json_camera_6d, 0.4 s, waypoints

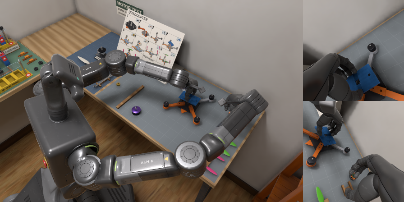R 345 52 1001, 0 65 76, 5 -76 65, 32, tips 15 23 124, 24 70 125, 7 70 125, -10 40 66, -21 39 60. L 198 -27 1160, 3 65 76, -58 63 -52, 41, tips 15 -18 124, 21 -73 126, 4 -76 126, -12 -70 121, -28 -72 109. Base. Camera 935, 0 -65 -76
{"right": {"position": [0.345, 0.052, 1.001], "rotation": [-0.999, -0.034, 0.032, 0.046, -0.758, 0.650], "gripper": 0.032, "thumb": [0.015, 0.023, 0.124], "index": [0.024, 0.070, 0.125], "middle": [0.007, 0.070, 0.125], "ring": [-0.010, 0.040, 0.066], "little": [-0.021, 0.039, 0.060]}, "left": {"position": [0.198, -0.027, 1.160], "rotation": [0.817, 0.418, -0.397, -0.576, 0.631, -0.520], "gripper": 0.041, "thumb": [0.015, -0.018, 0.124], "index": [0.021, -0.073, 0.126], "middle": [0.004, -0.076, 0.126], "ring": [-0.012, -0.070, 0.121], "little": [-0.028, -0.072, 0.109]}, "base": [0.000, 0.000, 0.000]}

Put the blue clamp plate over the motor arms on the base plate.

{"right": {"position": [0.346, 0.052, 1.001], "rotation": [-0.999, -0.034, 0.032, 0.046, -0.758, 0.651], "gripper": 0.032, "thumb": [0.015, 0.023, 0.124], "index": [0.024, 0.070, 0.125], "middle": [0.007, 0.070, 0.125], "ring": [-0.010, 0.041, 0.065], "little": [-0.021, 0.039, 0.060]}, "left": {"position": [0.199, -0.018, 1.173], "rotation": [0.817, 0.418, -0.398, -0.576, 0.630, -0.521], "gripper": 0.027, "thumb": [0.016, -0.027, 0.123], "index": [0.021, -0.069, 0.125], "middle": [0.004, -0.072, 0.125], "ring": [-0.012, -0.070, 0.121], "little": [-0.027, -0.072, 0.109]}, "base": [0.000, 0.000, 0.000]}
